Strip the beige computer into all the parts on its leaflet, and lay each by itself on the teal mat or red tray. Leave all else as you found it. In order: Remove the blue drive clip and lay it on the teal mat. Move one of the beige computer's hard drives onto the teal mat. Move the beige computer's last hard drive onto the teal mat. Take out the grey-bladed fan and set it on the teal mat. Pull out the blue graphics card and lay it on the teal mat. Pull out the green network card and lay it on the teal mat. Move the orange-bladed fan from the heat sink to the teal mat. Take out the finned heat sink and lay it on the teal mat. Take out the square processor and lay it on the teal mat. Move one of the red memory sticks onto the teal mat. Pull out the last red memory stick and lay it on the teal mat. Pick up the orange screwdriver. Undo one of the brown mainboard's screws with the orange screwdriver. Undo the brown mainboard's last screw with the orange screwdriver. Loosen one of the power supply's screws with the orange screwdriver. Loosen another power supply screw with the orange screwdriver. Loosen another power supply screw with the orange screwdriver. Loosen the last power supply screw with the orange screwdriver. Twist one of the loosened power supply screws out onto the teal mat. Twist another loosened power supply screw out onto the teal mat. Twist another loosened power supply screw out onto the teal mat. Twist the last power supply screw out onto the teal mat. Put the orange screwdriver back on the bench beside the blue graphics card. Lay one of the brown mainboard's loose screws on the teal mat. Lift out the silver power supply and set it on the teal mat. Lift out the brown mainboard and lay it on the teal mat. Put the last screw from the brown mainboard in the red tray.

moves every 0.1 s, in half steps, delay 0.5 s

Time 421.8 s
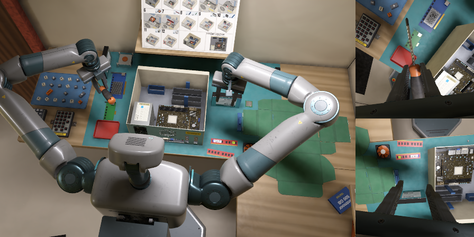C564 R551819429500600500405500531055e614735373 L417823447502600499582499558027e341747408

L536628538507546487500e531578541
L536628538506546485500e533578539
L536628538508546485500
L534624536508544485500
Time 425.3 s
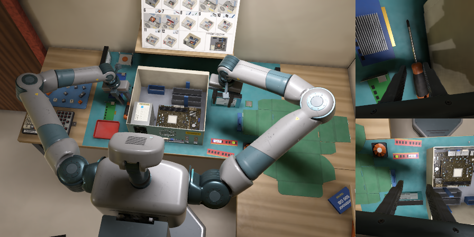C564 R549823430500600500404500528055e613736376 L434883466522597497596477486041e353785426

L514370496499500512500e527422505
L533384492499500512475e542430513
L567414490499498510500e570442530
L597442487501498512500
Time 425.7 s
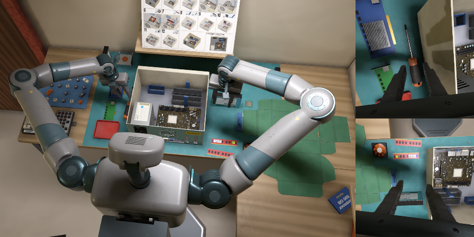C564 R549823430500600500404500528055e613736376 L434865466519598498597480486041e352776425

L617482489501498512500
L626514490501498512500
L622546492501498512500
L614568493501498512500e635522551
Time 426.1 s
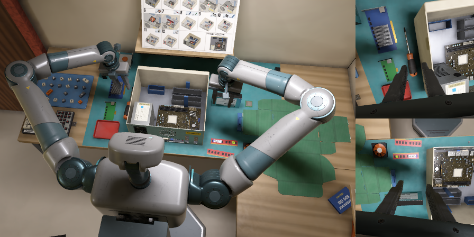C564 R549823430500600500404500528055e613736377 L437845466513599498598486487020e354763425

L602588497503498510500
L590602498503500510500
L574614500503500506500
L557620502
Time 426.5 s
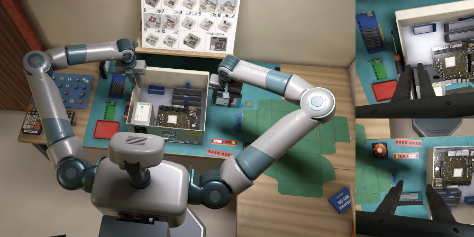C564 R549823430500600500404500528055e612736377 L455842465507600498599493488016e371757432

L534616502
L518602500e533564510
L504570498
hold
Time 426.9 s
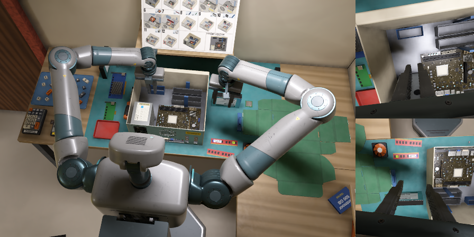C564 R549823430500600500404500528055e613736377 L471856465500600499599500489016e391762440

hold
hold
hold
hold
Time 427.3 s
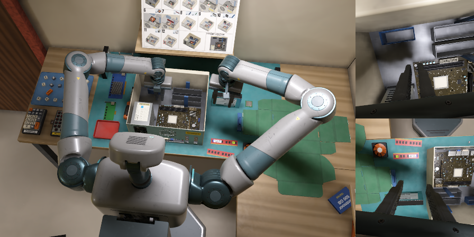C564 R549823430500600500404500528055e613736376 L477874465499600499599501489016e401773443

hold
hold
hold
hold
L496520496
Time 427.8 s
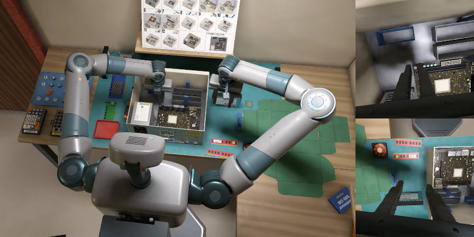C564 R549823430500600500404500528055e613736376 L477877465500600500599500489016e402776443

L495540494
L495552494
L498548496
L498532496
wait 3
